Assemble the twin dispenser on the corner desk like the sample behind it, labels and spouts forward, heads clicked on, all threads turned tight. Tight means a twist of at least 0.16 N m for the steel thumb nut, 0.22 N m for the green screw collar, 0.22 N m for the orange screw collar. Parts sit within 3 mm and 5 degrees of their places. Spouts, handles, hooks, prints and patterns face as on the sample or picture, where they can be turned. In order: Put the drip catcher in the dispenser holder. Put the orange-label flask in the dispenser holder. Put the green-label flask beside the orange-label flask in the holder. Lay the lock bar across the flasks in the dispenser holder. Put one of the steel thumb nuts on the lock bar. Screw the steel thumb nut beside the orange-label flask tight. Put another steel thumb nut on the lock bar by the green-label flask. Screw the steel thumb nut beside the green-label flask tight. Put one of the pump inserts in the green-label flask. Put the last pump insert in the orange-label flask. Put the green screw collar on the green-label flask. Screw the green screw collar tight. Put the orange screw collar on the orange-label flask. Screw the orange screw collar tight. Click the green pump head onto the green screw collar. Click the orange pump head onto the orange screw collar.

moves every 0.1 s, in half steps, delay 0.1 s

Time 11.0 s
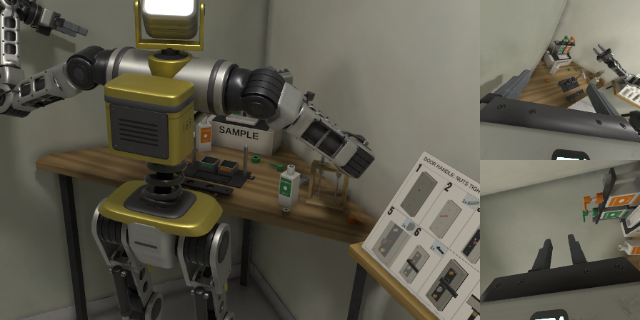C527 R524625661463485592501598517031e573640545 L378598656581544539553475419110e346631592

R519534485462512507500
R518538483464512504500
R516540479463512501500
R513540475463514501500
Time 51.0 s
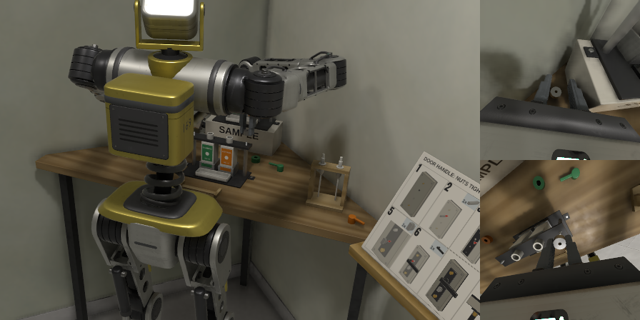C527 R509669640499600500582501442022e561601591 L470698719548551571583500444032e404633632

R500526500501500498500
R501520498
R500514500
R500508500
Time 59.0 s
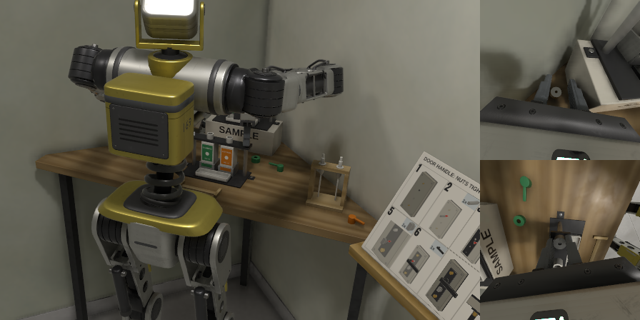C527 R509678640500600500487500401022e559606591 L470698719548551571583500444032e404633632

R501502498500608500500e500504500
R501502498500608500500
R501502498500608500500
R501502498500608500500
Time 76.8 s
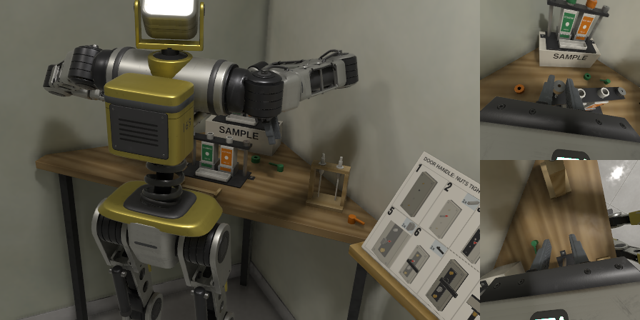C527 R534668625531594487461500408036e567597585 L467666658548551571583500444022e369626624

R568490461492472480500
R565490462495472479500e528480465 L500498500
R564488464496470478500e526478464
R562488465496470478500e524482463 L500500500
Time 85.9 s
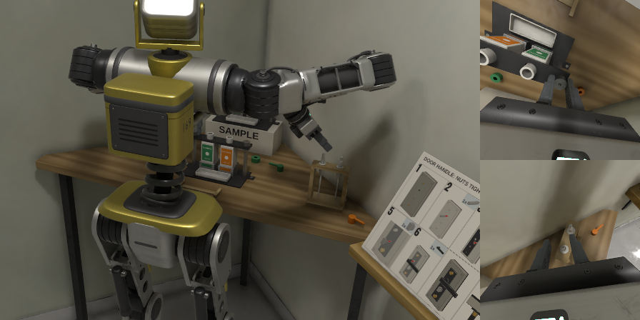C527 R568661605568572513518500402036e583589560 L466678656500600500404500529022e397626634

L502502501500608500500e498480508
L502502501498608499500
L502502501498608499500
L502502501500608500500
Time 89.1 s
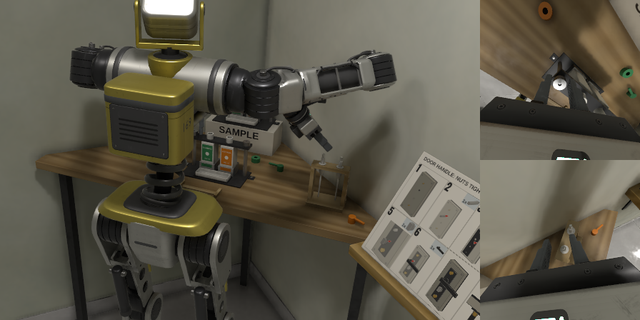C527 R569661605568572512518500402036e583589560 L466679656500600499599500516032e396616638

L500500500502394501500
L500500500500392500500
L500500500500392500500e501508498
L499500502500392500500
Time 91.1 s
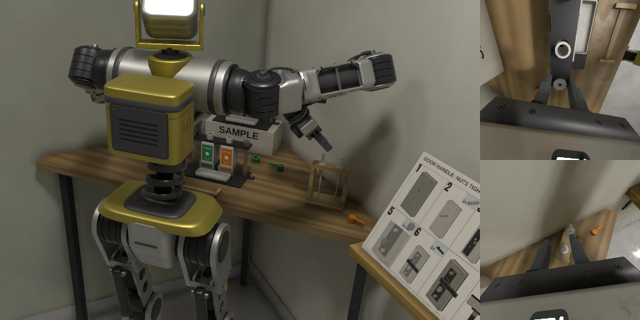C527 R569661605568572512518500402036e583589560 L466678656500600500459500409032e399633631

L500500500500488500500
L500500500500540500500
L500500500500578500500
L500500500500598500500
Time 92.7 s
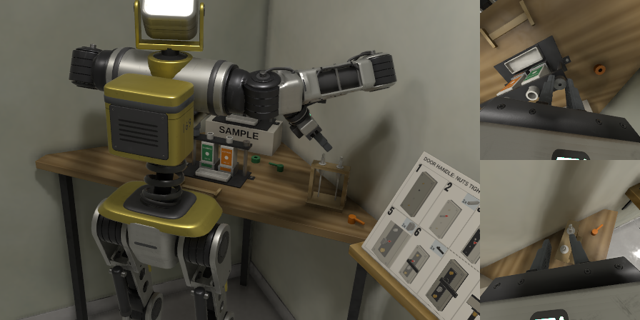C527 R569661605568572512518500402036e583589560 L465678656500600500455500589022e396622636

L502500501498608499500
L503500499498608499500e502482505
L503502499500608500500
L503502499500608500500
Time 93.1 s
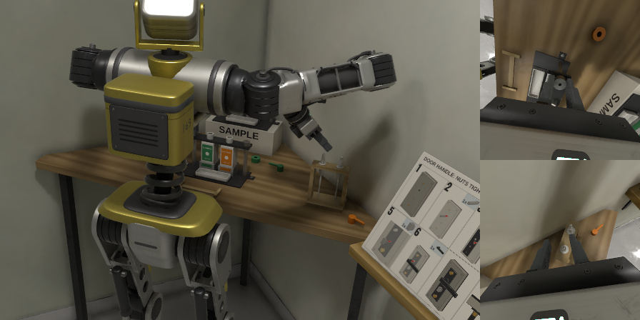C527 R569661605568572512518500402036e583589560 L465679656500600500524500597022e396619637

L503502499499608502500
L503502499499608502500
L503502499500608500500
L501502498499608502500
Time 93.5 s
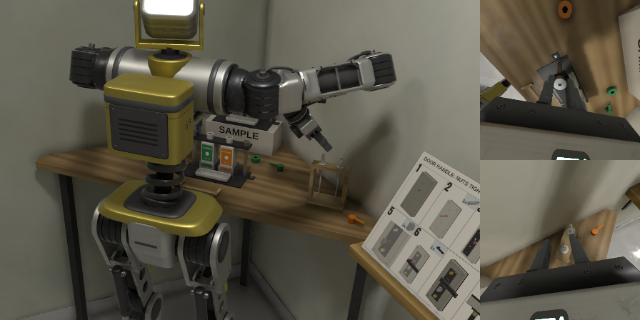C527 R568661605568572512518500402036e583589560 L466679656500600500592500540022e396617638

L501502498499608502500e504484505
L501502498500608500500
L501502498500608500500
L501502498500604500500
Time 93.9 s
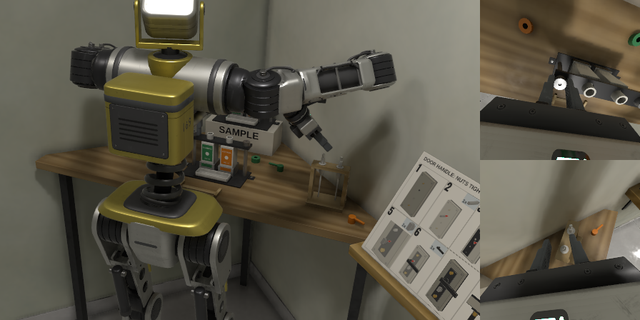C527 R569661605568572512518500402036e583589560 L466679656500600500596500471022e396614638

L501502498500588500500
L500502500500568500500
L500502500500538500500
hold
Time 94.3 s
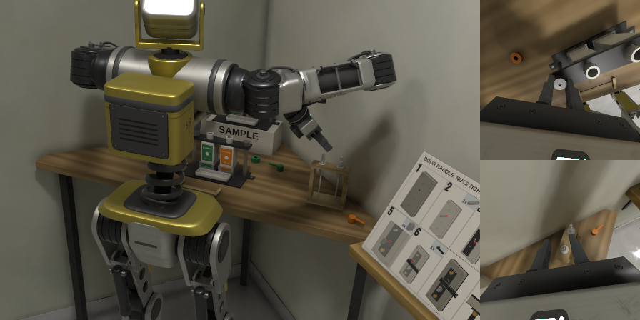C527 R569661605568572512518500402036e583589560 L466679656500600500549500413022e396613639

hold
L500502500500474500510
L500502500500444500500
L500500500500418500500e500502500
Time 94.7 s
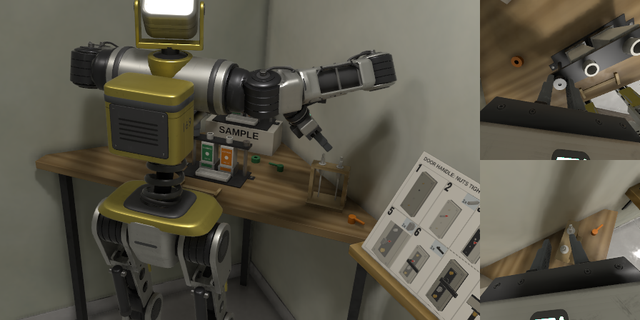C527 R569661605568572512518500402036e583589560 L466679656500600500551499414032e396613639

L500498500502402501500
L500498500502394501500
L500500500500394500500
L499500502500394500500
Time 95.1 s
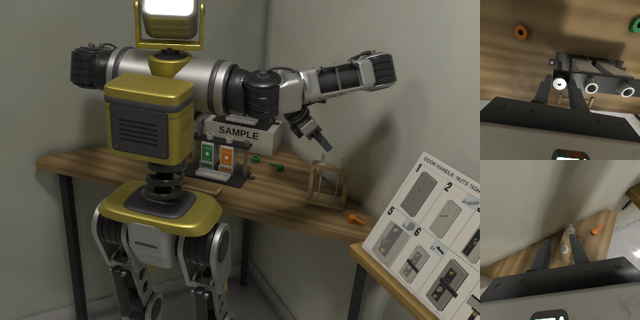C527 R569661605568572512518500402036e583589560 L466679656500600500594500466032e396614638

L500502500500392500500e501506498
L502500501500392500500
L500500500500392500500
L498500499500392500500
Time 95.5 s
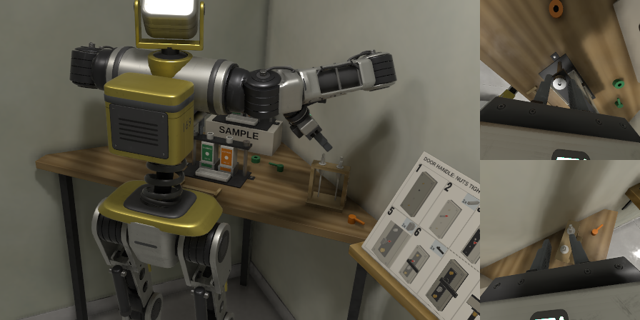C527 R569661605568572512518500402036e583589560 L466679656500600500590500544032e396616638

L500500500500392500500
L500500500500392500500
L500500500500394500500e501508498
L500500500500394500500
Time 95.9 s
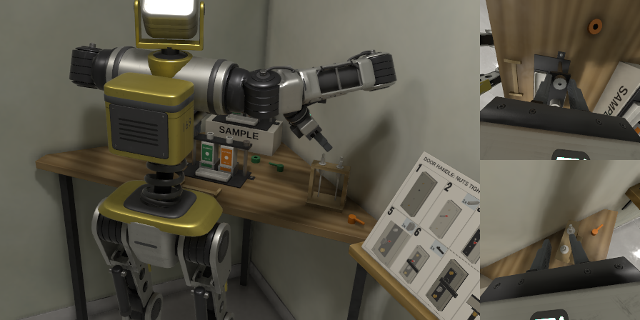C527 R569661605568572512518500402036e583589560 L466679656500600500529500596032e396620637

L500500500500392500500
L500500500500392500500
L500500500500392500500
L500500500500392500500e502510496
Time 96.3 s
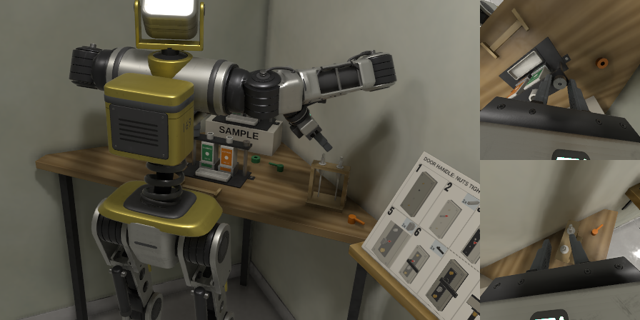C527 R569661605568572512518500402036e583589560 L466679656500600500460500592032e396623636

L500500500500392500500
L500500500500394500500
L500502500500394500500
L500500500500392500500
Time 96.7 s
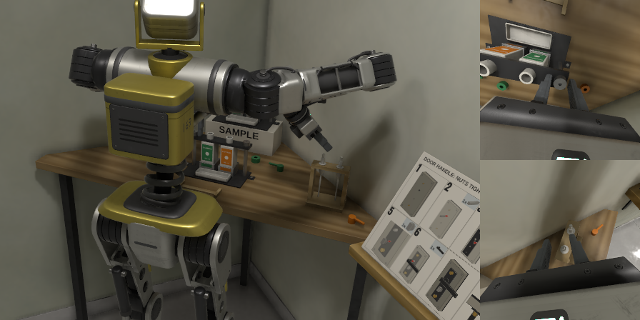C527 R569661605568572512518500402036e583589560 L466679656500600500403500525032e397626635

L500500500500392500500e503514495
L500500500500392500500
L500500500500392500500
L500500500500394500500
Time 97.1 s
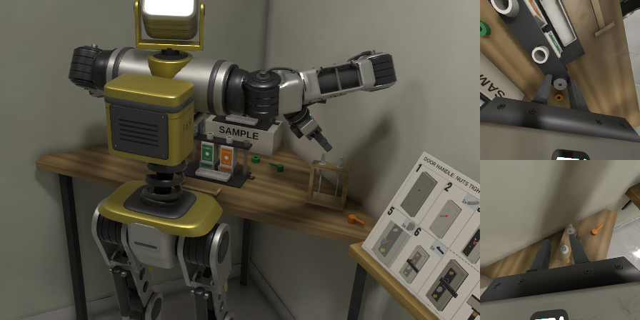C527 R569661605568572512518500402036e583589560 L466679656500600500415500447032e398630633

L501500498500396500500
L500500500500412500500e504514493
L500500500502438501468
L500500500502488501500
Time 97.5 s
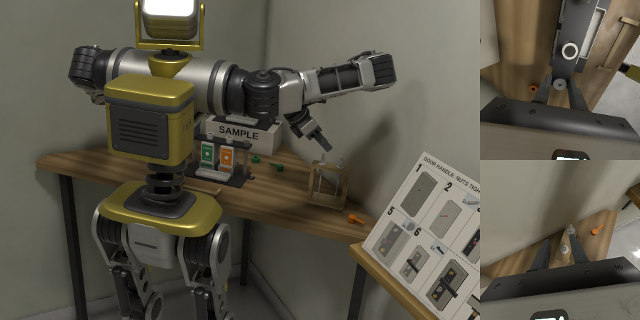C527 R569661605568572512518500402036e583589560 L466679656500600499474499404032e399634631

L502500501500540500500
L502500501500578500500
L502500501500598500500
L502500501500606500500e493476510
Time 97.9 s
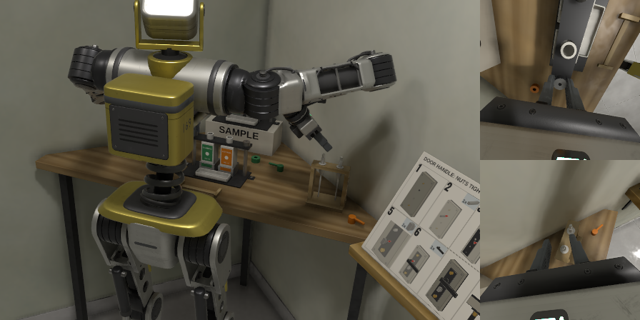C527 R568661605568572512518500402036e583589560 L466679656500600500456500410022e399633631

L502500501500608500500
L502500501500608500500
L502500501500608500500
L502500501500608500500
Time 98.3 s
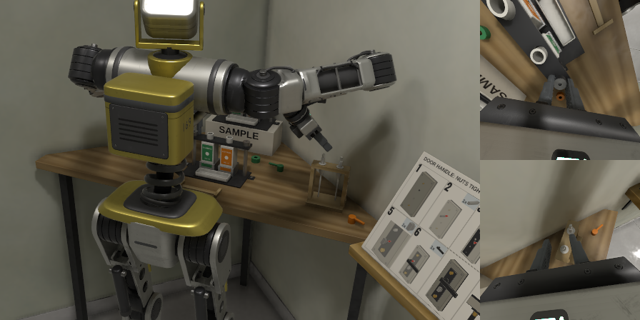C527 R568661605568572512518500402036e583589560 L466679656500600500408500460022e397628633

L502500501500608500500e495478509
L502500501500608500500
L502502501500608500500
L502502501500608500500
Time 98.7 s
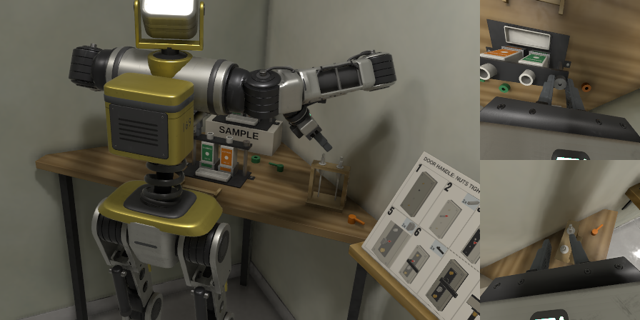C527 R569661605568572512518500402036e583589560 L466679656500600500412500548022e397624635

L502502501498608499500
L502502501500608500500
L502502501500608500500e501482507
L502502501500606500500
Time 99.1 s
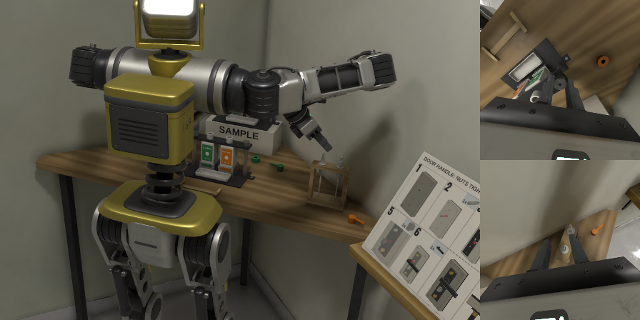C527 R568661605568572513518500402036e583589560 L466679656500600500465500594022e396622636

L502502501500606500500
L502502501500608500500
L502502501500608500500
L502502501500608500500
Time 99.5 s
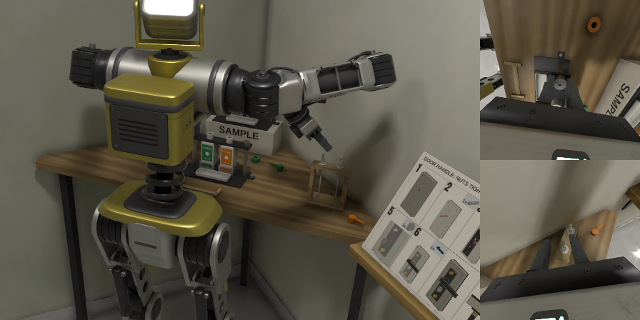C527 R568661605568572512518500402036e583589560 L466679656500600500543500590022e396619637

L502502501500608500500e502482505
L502502501500608500500
L502502501500608500500
L502502501500608500500
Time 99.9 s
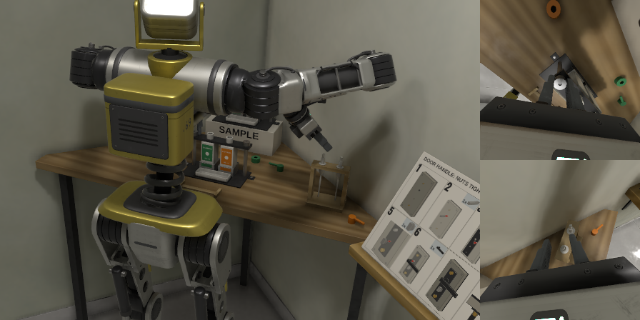C527 R568661605568572513518500402036e583589560 L466679656500600500595500531022e396616638

L502502501500608500500
L502502501500608500500
L502502501500604500500
L502502501500588500500
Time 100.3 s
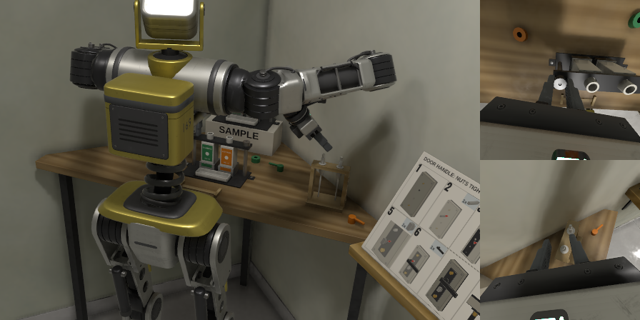C527 R569661605568572512518500402036e583589560 L466679656500600500582500443022e396614638

L502502501500566500500e501488503
L502502501500538500500
hold
hold
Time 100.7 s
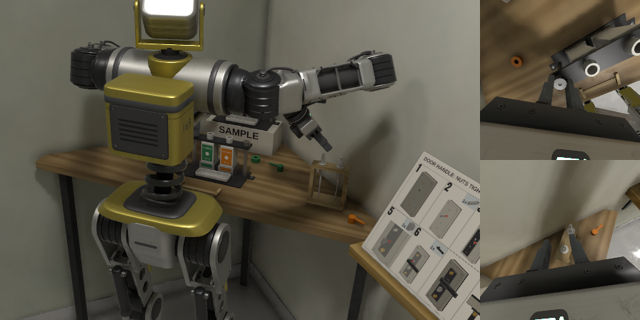C527 R568661605568572512518500402036e583589560 L466679656500600500545500411022e397612639

hold
L500500500500500500500
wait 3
L500500500500472500510
L500502500500444500500
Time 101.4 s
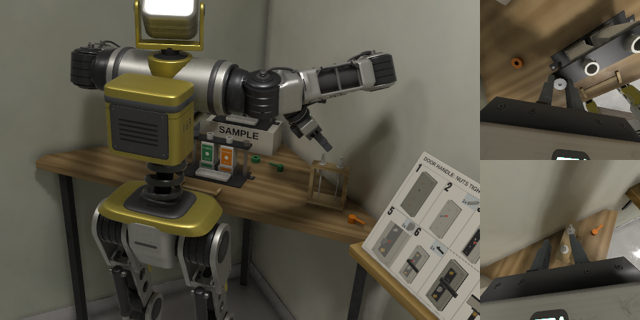C527 R569661605568572512518500402036e583589560 L466679656500600500544500410022e396612639

L500502500500420500500
L500500500500404500500
L500500500500396500500
L500500500500394500500e501508498
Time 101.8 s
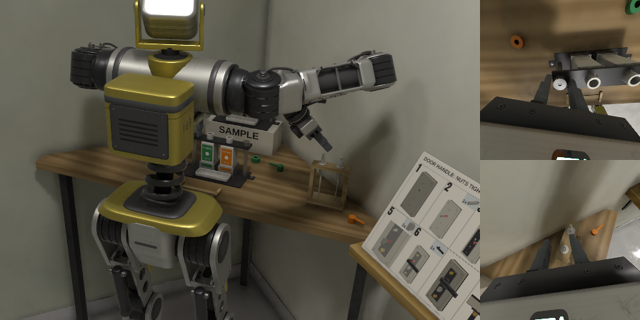C527 R569661605568572512518500402036e583589560 L466679656500600500585500447032e396614638

L500500500499394502500
L500500500499394502500
L500502500500394500500
L500500500500394500500e501508498
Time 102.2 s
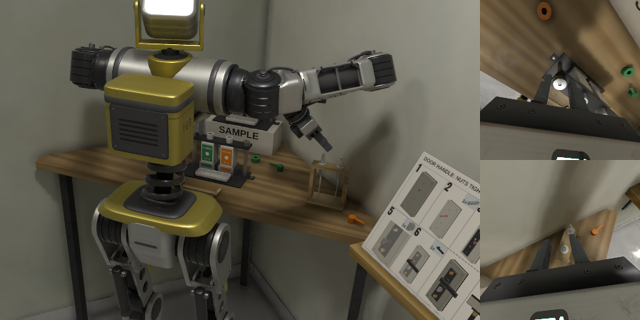C527 R569661605568572512518500402036e583589560 L466679656500600499597500524032e396616638

L500500500500394500500
L500498500502394501500
L501500498500394500500
L500500500500394500500e501508498
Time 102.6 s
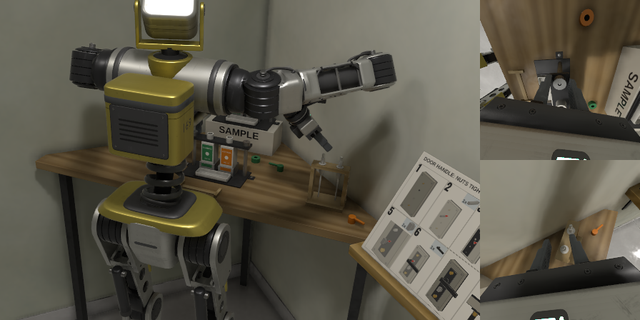C527 R569661605568572512518500402036e583589560 L466679656500600500551500586032e396619637

L500502500500394500500
L500500500500394500500
L500500500500394500500
L500500500500394500500
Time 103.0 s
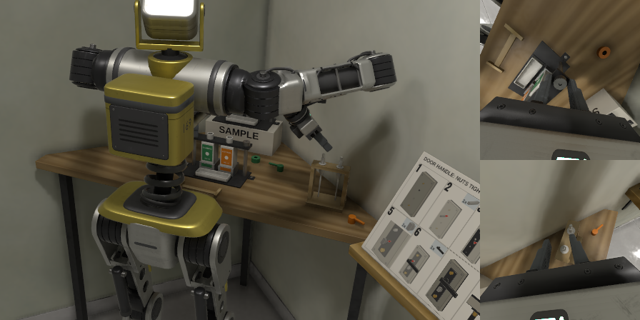C527 R569661605568572512518500402036e583589560 L466679656500600500474500597032e396621636

L500500500500394500500e502510496
L500500500500394500500
L500500500500394500500
L501502498500394500500
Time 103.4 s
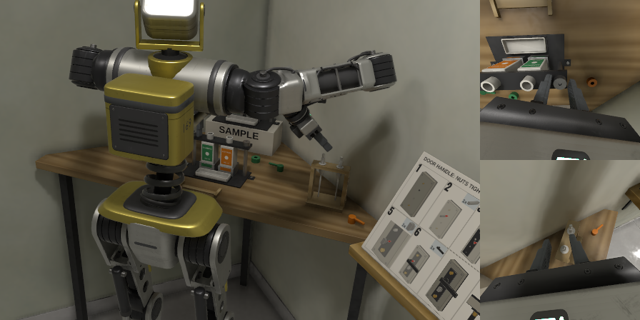C527 R569661605568572512518500402036e583589560 L466679656500600500413500549032e396624635

L500500500500394500500
L500500500500394500500e501514494
L499500502500394500500
L500500500500394500500
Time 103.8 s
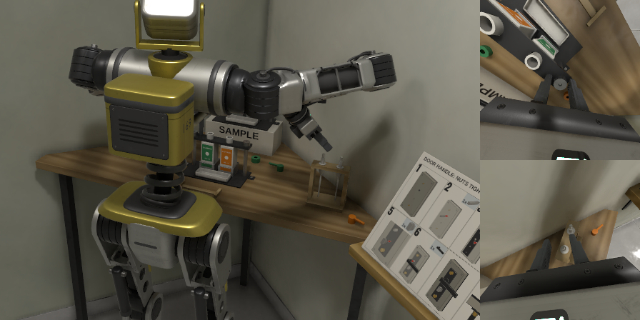C527 R569661605568572512518500402036e583589560 L466679656500600500404500471032e397628634

L500500500500394500500
L501500498500396500500e505516491
L500500500500412500500
L500500500500438500468
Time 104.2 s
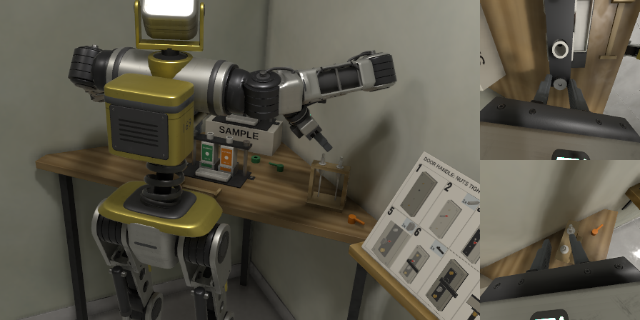C527 R569661605568572512518500402036e583589560 L466679656500600500453500412032e398632632

L500502500500488500500
L500502500500538500500
L500500500500574500500
L500498500500592500500
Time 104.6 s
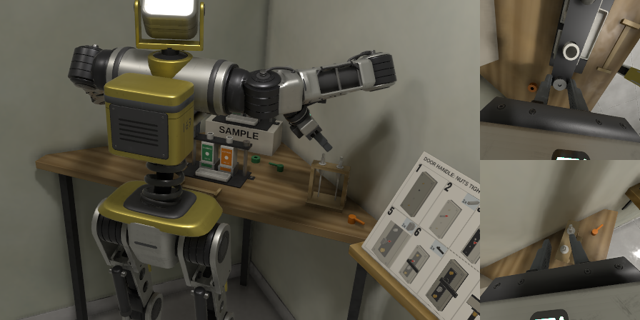C527 R569661605568572512518500402036e583589560 L466679656500600500465500406023e399633631

L500498500500600500500e493476512
L500498500500602500500
L500498500500604500500
L500498500500606500500
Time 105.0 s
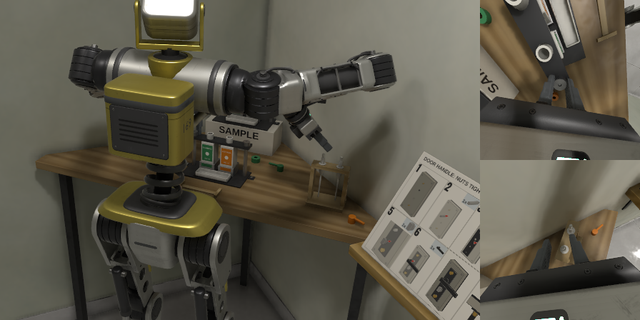C527 R569661605568572512518500402036e583589560 L466679656500600500417500445022e397629633

L500498500500608500500
L502498501500608500500
L502498501500608500500e498478508
L501498498500610500500
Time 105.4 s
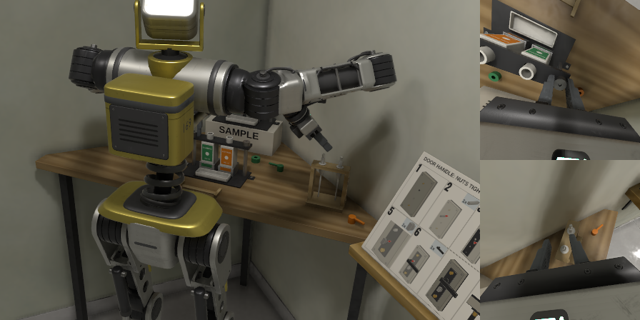C527 R569661605568572512518500402036e583589560 L466679656500600500403500526023e397626635

L500500500500610500500
L500500500500608500500
L500500500500608500500
L500500500500606500500
